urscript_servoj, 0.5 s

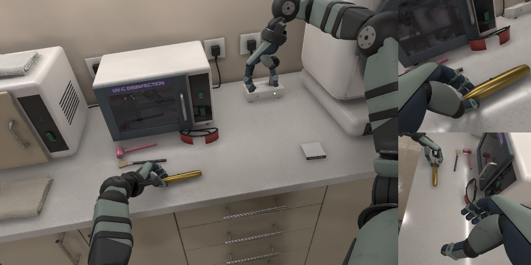R joints 155 30 -27 62 -68 -77 27, 452 -393 237, -42 29 -86, 90 23 -37, 58, tips 13 4 105, 18 74 105, 3 75 105, -10 75 102. L joints 100 4 57 53 5 -32 -36, 619 -110 19, -26 -49 -83, -76 64 -14, 12, tips 13 -26 104, 20 -53 105, 5 -50 105, -9 -35 47. Torso joints 679. Camera 150 226 642, 52 -57 -63, -79 -60 -10
servoj([2.7084, 0.5272, -0.4797, 1.0800, -1.1951, -1.3398, 0.4635]) # right
rq_move(72) # right
set_thumb([0.013, 0.004, 0.105]) # right
set_index([0.018, 0.074, 0.105]) # right
set_middle([0.003, 0.075, 0.105]) # right
set_ring([-0.010, 0.075, 0.102]) # right
servoj([1.7384, 0.0710, 0.9879, 0.9232, 0.0947, -0.5512, -0.6294]) # left
rq_move(216) # left
set_thumb([0.013, -0.026, 0.104]) # left
set_index([0.020, -0.053, 0.105]) # left
set_middle([0.005, -0.050, 0.105]) # left
set_ring([-0.009, -0.035, 0.047]) # left
set_torso([0.679])

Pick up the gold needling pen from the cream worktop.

rq_move(73) # right
set_thumb([0.013, 0.004, 0.104]) # right
set_index([0.018, 0.075, 0.105]) # right
set_middle([0.003, 0.074, 0.105]) # right
set_ring([-0.010, 0.076, 0.102]) # right
servoj([1.7424, 0.0733, 0.9889, 0.9329, 0.0966, -0.5447, -0.6268]) # left
rq_move(255) # left
set_thumb([0.014, -0.035, 0.102]) # left
set_index([0.019, -0.048, 0.104]) # left
set_middle([0.005, -0.045, 0.103]) # left
set_ring([-0.009, -0.035, 0.048]) # left
